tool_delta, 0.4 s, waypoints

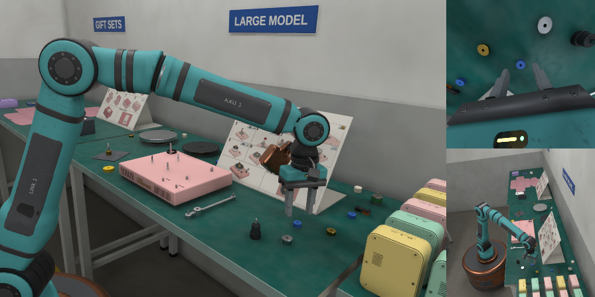R 211 410 781, 0 100 0, -97 0 -24, 48. Base. Camera 460, 1 30 95, 100 -3 0

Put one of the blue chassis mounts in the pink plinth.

R500500533 B500500500
